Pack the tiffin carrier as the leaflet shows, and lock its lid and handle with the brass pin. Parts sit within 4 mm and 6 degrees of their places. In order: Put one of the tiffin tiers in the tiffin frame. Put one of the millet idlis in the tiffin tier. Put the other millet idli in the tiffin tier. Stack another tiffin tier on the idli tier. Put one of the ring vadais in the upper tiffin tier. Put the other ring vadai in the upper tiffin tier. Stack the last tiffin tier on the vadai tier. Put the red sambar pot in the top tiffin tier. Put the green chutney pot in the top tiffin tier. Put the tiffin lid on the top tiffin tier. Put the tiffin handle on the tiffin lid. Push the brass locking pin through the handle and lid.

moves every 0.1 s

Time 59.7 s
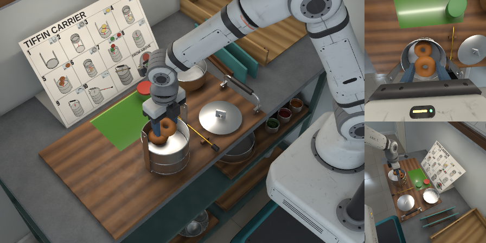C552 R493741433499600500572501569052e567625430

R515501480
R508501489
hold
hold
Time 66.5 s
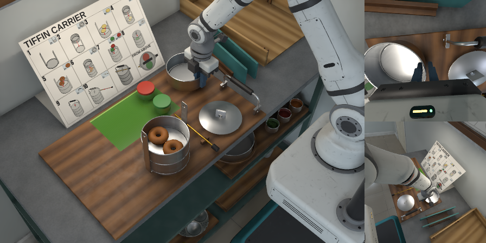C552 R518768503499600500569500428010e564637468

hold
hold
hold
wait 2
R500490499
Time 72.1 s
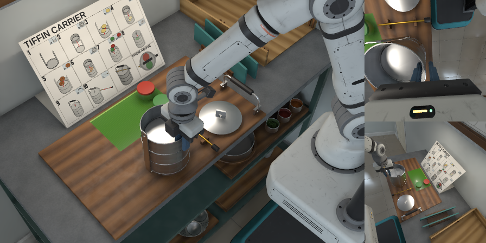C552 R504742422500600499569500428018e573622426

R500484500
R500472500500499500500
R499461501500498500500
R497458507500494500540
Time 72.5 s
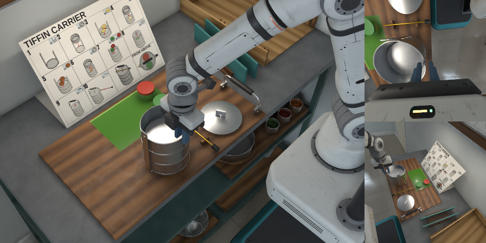C552 R504732422500600499570500429018e579620426

R494460515500488500540
R491469524500483500540
R488478531500481500540
R486487536500480500540
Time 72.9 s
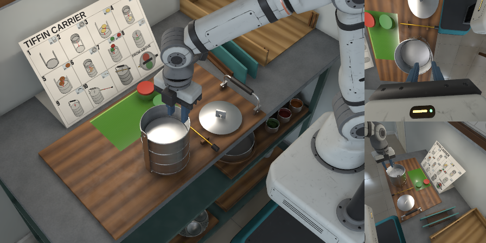C552 R500719430499600499583500445036e583618429

R484494539501479500500
R484500540501479500500
R484504540501480500500
R485508539500480500500
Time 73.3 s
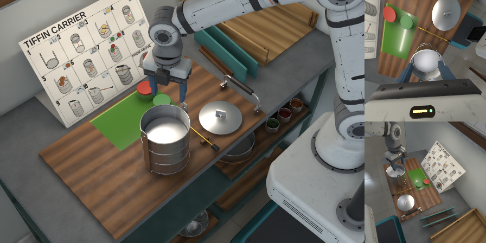C552 R495718444499600499595501468067e577621434

R485512538500480500500
R485516537500479500500
R486519536501479500500
R486522534501479500500
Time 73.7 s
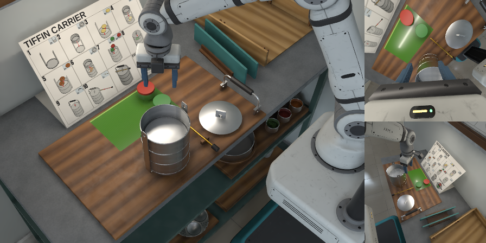C552 R488724461500600499600500499067e569625440

R487524533501480500500
R487526532500480500500
R488527530500480501500
R488529529500480501500
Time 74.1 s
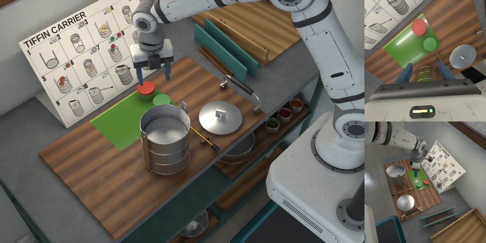C552 R482734474500600499596501528067e560632447

R489530528501480500500
R489530528501479500500
R489530528500479500500
R489529527500481501500
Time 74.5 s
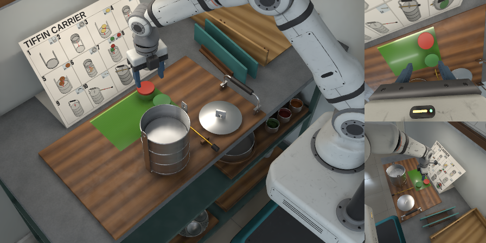C552 R478746485500600499584501554067e551641455

R490528526500483500500
R491525522501487500500
R493520518501492500500
R495513512500496501500
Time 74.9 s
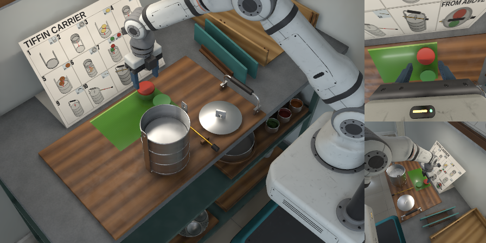C552 R474756494500600500573500569067e545649461

R498505506
hold
hold
hold
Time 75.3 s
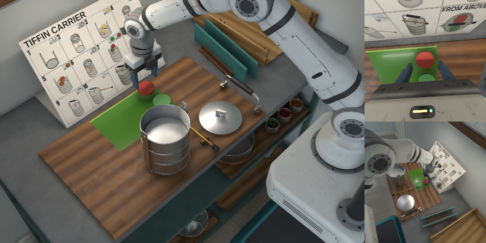C552 R473758496499600499572501570067e545651462

R500511500
R500521499
R500527499
R499524500
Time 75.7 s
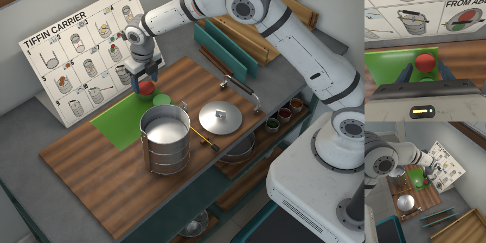C552 R473763496499600499572501570067e542654463

R500519500
R500512500
R500506500
hold
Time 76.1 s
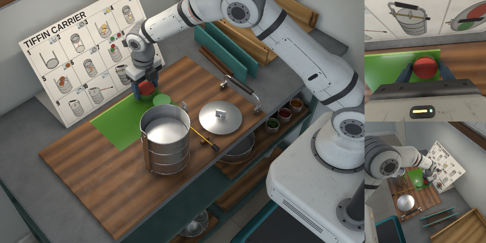C552 R473770496499600499572501570067e541657464

hold
R500499500500500500487
hold
hold
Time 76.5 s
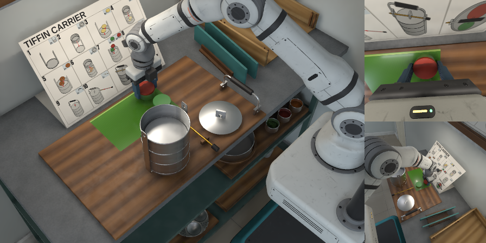C552 R473770496499600499572501570059e540657464

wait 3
R500500500500500500495
hold
hold
R500490500
R500479500
R501465499
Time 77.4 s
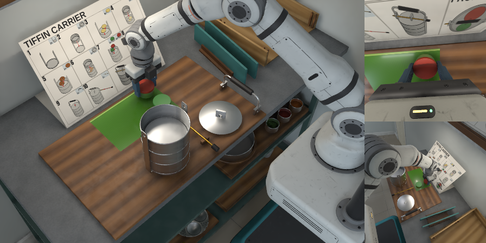C552 R473767496499600499572501570058e542655464

R502456496
R503450489
R504448480
R507452471
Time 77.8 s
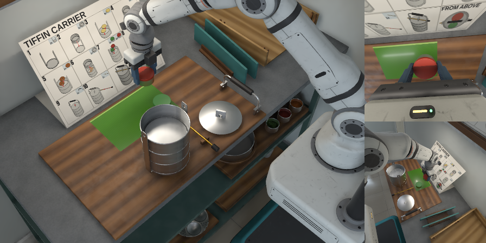C552 R474748492499600499572501570058e548645459

R509456464
R510462459
R510466455
R511472451
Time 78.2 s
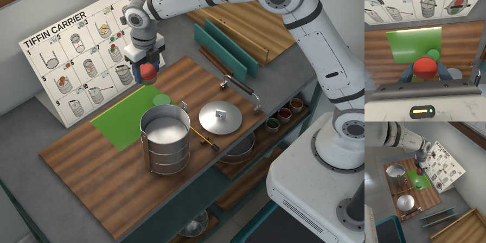C552 R478732476499600500572501570058e557634449

R512477448
R513485446
R513492446
R512497450
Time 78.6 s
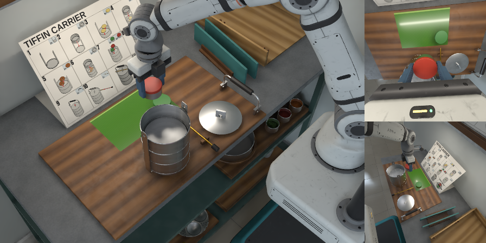C552 R483726455499600500572501570058e565627438

R510499456
R508500466
R506500476
R503500488
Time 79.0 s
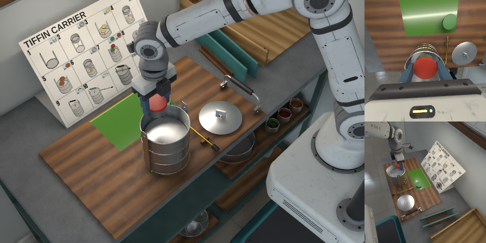C552 R487726441499600499572501570058e569624433

R501500496
hold
hold
R500509500
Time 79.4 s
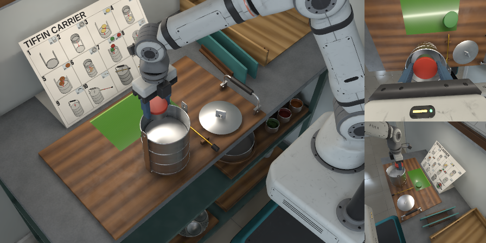C552 R487726439499600499572501570058e569624432

R499519500
R499529500
R499531500
R501527500
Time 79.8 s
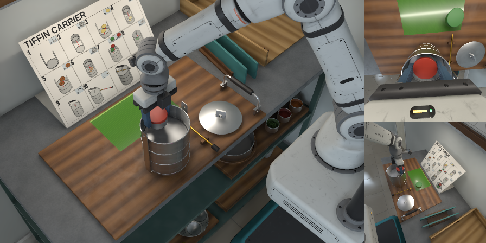C552 R487737440500600499572501570058e564627433

R501519500
R501510500
R500505500500500500510
R500501500500500500504
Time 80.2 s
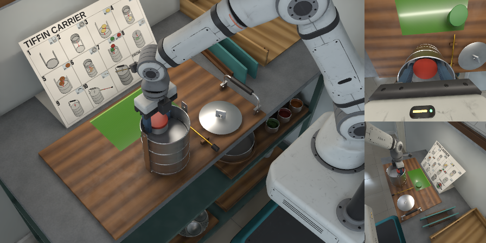C552 R487742440500600499572501570058e561629433

hold
hold
hold
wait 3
R500491500
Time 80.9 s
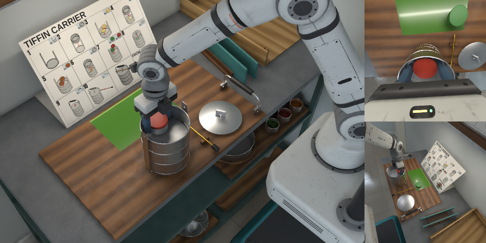C552 R487741440500600499572501570062e561629433

R500480500
R500469501
R501465502500500500506
R500468507
